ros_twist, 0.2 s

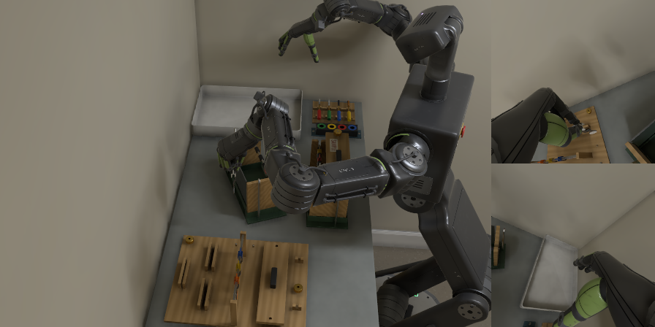R 470 -247 329, 0 0 -100, 100 1 0, 96, tips 15 -12 123, 21 106 124, 4 106 125, -13 107 122, -28 104 102. L 478 255 261, 0 0 -100, -85 -52 0, 0, tips 15 -37 124, 17 -50 125, 6 -44 69, -10 -41 61, -21 -40 55. Base. Camera -61 1376 1390, 30 -68 -67, -92 -40 -1

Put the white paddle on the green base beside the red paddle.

right_twist: {linear: {x: -0.002, y: -0.002, z: 0.000}, angular: {x: 0.00, y: 0.00, z: 0.00}}
right_gripper: {position: 0.096}
right_thumb: {thumb_x: 0.000, thumb_y: 0.000, thumb_z: 0.000}
right_index: {index_x: 0.000, index_y: 0.000, index_z: 0.000}
right_middle: {middle_x: 0.000, middle_y: 0.000, middle_z: 0.000}
right_ring: {ring_x: 0.000, ring_y: 0.000, ring_z: 0.000}
right_little: {little_x: 0.000, little_y: 0.000, little_z: 0.000}
left_twist: {linear: {x: -0.025, y: -0.224, z: 0.004}, angular: {x: 0.01, y: 0.01, z: 0.19}}
left_gripper: {position: 0.000}
left_thumb: {thumb_x: 0.000, thumb_y: 0.000, thumb_z: 0.000}
left_index: {index_x: 0.000, index_y: 0.000, index_z: 0.000}
left_middle: {middle_x: 0.000, middle_y: 0.000, middle_z: 0.000}
left_ring: {ring_x: 0.000, ring_y: 0.000, ring_z: 0.000}
left_little: {little_x: 0.000, little_y: 0.000, little_z: 0.000}
cmd_vel: {linear: {x: 0.000, y: 0.000}, angular: {z: 0.00}}
